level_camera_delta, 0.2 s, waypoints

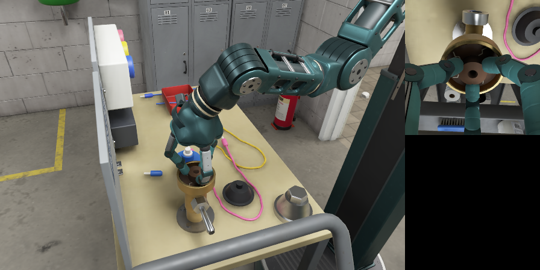R -2 430 452, 0 100 0, 99 0 -13, 27, tips 0 -21 151, 19 11 152, -19 11 152. Camera 583, 2 60 80, 100 -3 0

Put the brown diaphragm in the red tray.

R500484500500500500485t500529483i464479472m536479473
